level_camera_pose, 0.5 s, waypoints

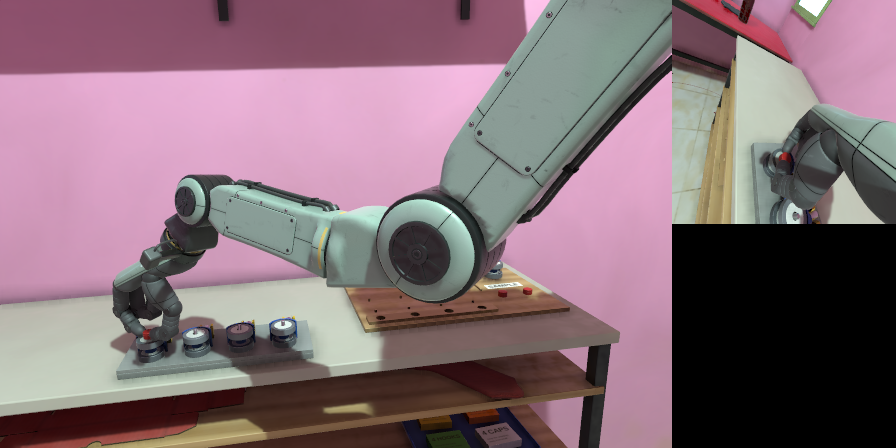R -308 331 655, -3 100 2, -90 -4 44, 5, tips 22 38 128, 24 71 131, 8 52 84, -13 49 75. Base. Camera 378, -1 23 97, 100 4 0
R423583414497600502410496544005t500500500i500500500m500500500r500500500 B500500500

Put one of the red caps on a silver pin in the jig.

R423583414497600502410496544007t500498500i500502500
